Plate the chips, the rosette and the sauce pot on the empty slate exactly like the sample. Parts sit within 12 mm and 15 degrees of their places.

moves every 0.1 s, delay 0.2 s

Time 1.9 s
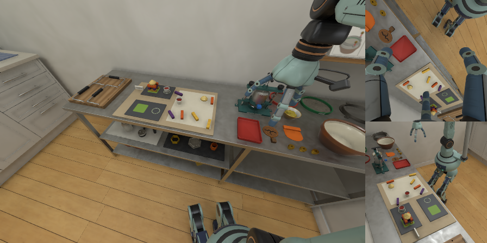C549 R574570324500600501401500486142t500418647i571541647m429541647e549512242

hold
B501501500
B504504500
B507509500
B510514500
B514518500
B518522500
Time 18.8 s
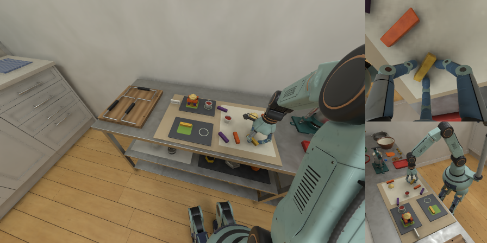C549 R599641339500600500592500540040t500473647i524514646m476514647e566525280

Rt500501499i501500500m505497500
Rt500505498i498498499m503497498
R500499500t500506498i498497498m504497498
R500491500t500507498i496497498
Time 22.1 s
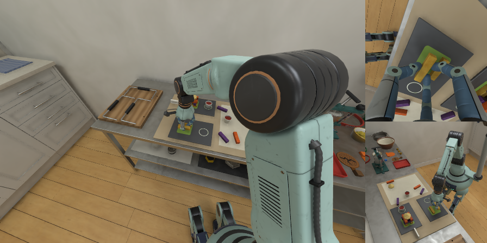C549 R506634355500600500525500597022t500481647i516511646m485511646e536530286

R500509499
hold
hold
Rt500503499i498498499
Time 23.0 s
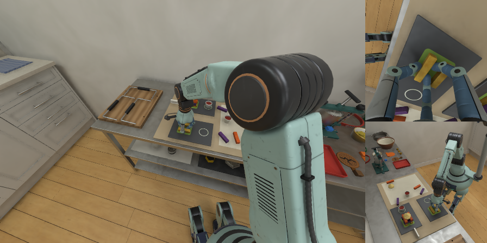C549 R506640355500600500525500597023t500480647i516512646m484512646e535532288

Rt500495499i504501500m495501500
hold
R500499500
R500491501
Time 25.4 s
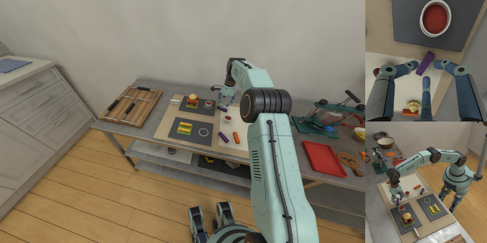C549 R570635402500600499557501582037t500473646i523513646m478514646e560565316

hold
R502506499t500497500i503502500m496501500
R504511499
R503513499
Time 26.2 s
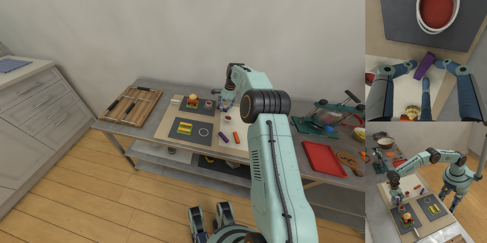C549 R571641402500600500557500582043t500470646i526515646m474515646e561566317

Rt500505500i496498500m504498500
Rt500511500i490495500m510495500
Rt500511500
Rm507496500
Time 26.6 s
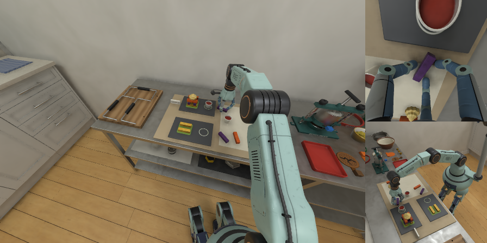C549 R571642402500600500557500582040t500473646i525514646m475514646e560566317

Rt500502499i497498499m503498499
hold
R500499500t500505498i496497498m504497498
R499490500i497497499m503497499
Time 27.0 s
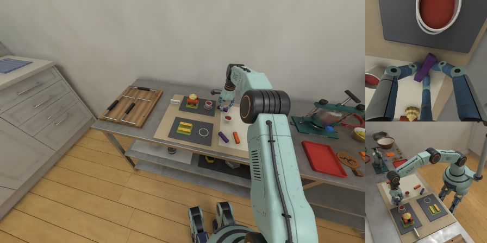C549 R571641402500600500557500582025t500479647i517511646m482511646e560566317

R497480498500502500500i498497499
R486475489500509500500
R473475479500516500500
R464482472500521500500
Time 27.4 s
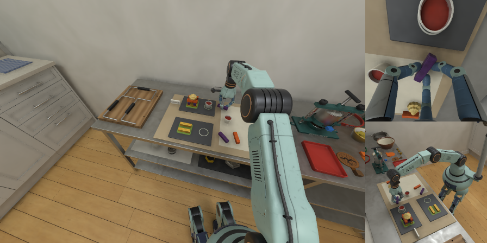C549 R570636401500600500560500580023t500480646i516511646m484510646e560564316

R459491469500524500500
R457494468500525500500
R457495467499526500500
R457495466499526501500
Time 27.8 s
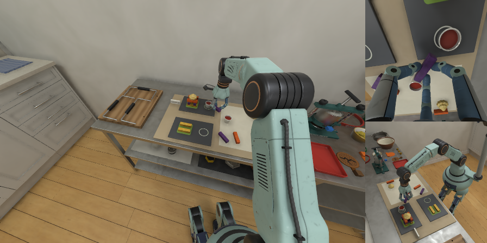C549 R554629388500600501583499556023t500480646i516510646m484510646e553547306

R457495467500525501500
R457495467500526500500
R457495467499526500500
R457496468499526500500
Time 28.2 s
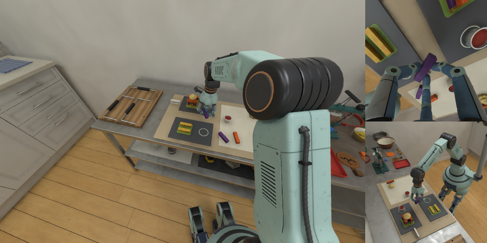C549 R535627374500600501598500521023t500480646i516510646m484510646e546536295

R460497470500524500500
R470501477500519501500
R482505486500513501500
R492505494499507500500
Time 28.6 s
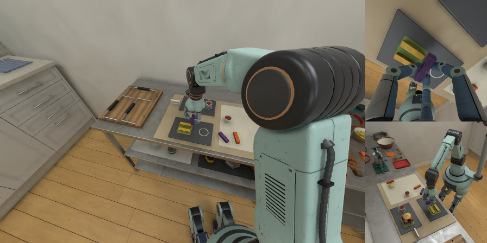C549 R517626360501600501599500484023t500480646i516510646m484510646e541529286

hold
hold
hold
hold
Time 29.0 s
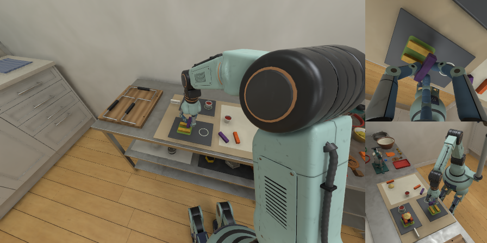C549 R513628358500600500597500475023t500480646i516510646m484510646e539529284

R498509499500499501500
R497518499
R497520500500499500500
R499516500
R500508499
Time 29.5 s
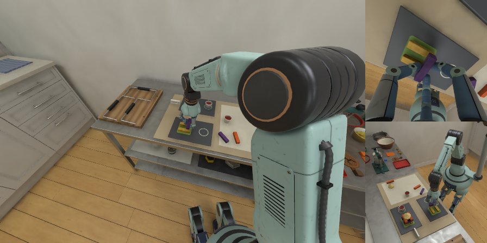C549 R513633357500600500597500476023t500480646i516510646m484510646e538530286

R500502500
hold
R500501500
Rt500503499i498498499m502498499
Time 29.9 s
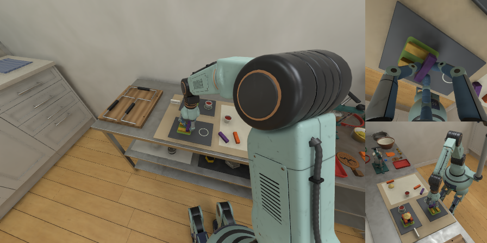C549 R512636357500600500597500476023t500480646i516510646m484510646e538531287

Rt500501500i499499500m501499500
Rt500499500i501501500m499501500
Rt500497500i503502500m497502500
Rt500495500i505502500m495502500
Rt500494500i506502500m494502500
Rt500496500
hold
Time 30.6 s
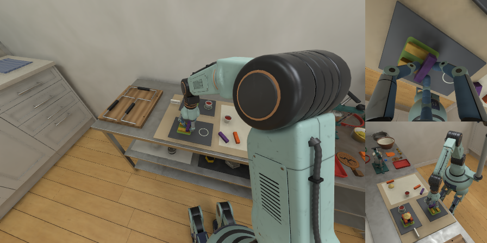C549 R512636357500600500597500476030t500476647i519512646m481512646e538531287

R500498500
R500492500
R502485500
R513479497500495500500
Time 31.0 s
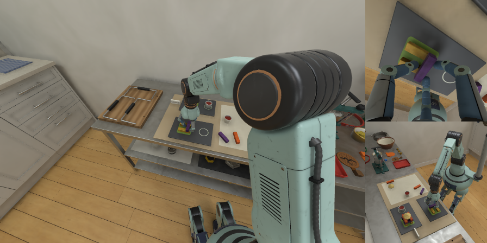C549 R512635357500600500597500476037t500473647i523513646m477513646e538531287

R526478493500490500500
R537487489500486500500
R544498488500483500500
R547504488500481500500
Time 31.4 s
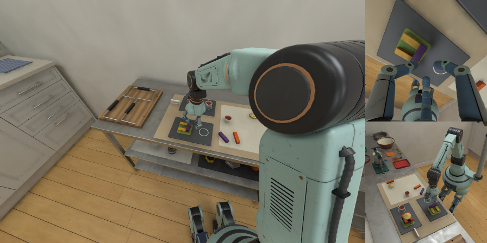C549 R520627355500600500599500486037t500473647i523513646m477513646e541527282

R547505488500481499500
R546505488499481499500
R545506487499481500500
R543508488500481500500
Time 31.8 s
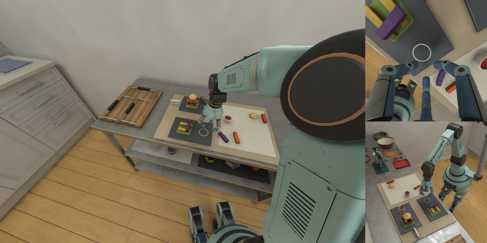C549 R543629349500600500598500519037t500473647i523513646m477513646e549522275

R539512489500483499500
R525515493500487499500
R512515497500491500500
R503509499
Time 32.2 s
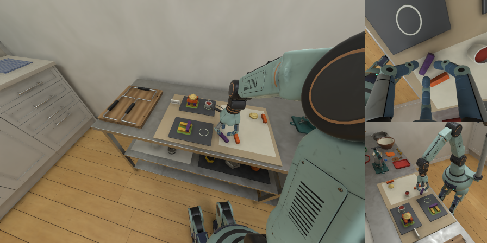C549 R559634344500600500591500542037t500473647i523513646m477513646e553521274

R500503500500499499500
hold
hold
R501506500t500496500i503502500m497502500
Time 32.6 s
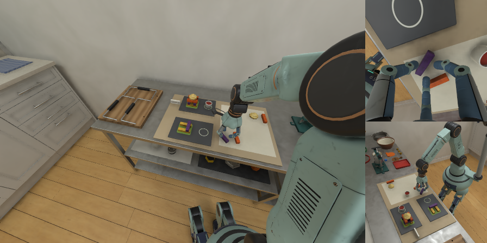C549 R560636344500600500589500546037t500473647i523513646m477513646e554522275

R502512500
R501513500t500497500
R500511499
R500506499
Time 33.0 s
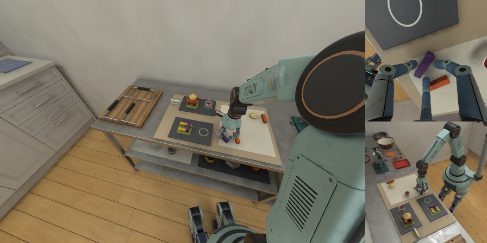C549 R561640344500600500589500545043t500470647i525515646m475515646e554523278

hold
hold
Rt500506500i496497500m504497500
Rt500512500i491494500m510494500
Rt500512500i491494500
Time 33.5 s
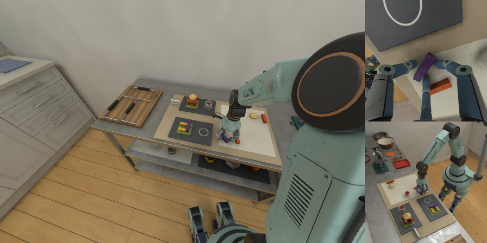C549 R561642344500600500589500545042t500471647i525515646m475515646e554523278

Rt500502500i496497500m504497500
Rt500503498i497498498m503498498
hold
R500499500t500506498i496498498m504497498
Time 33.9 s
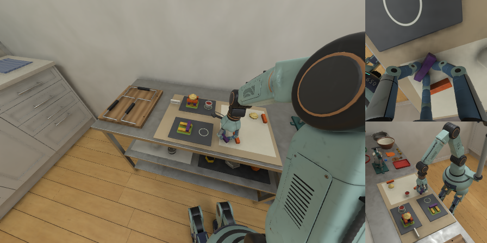C549 R561641344500600500589500545026t500479647i519511647m482511647e554523278

R500490500
R497481501i497498500
R483475504500505500500t500504499i498497500
R468474509500512500500
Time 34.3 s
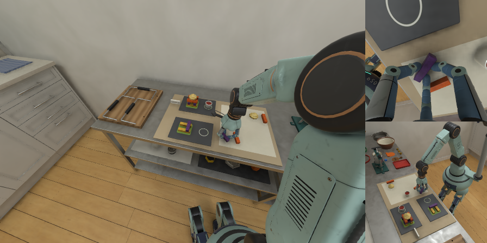C549 R560638344500600500589500545023t500480646i516511645m484510645e554523277

R457482512500516500500
R451491513499517500500
R448494514500518500500
R448495514500518501500
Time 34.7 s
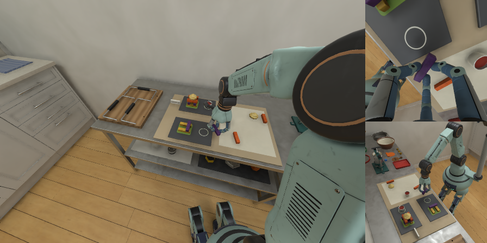C549 R545629348500600500596499528023t500480647i516510646m484510645e550521274

R448495514500518501500
R448495514501519500500i499497499m501498500
R448495514501519500500
R452497512500517501500
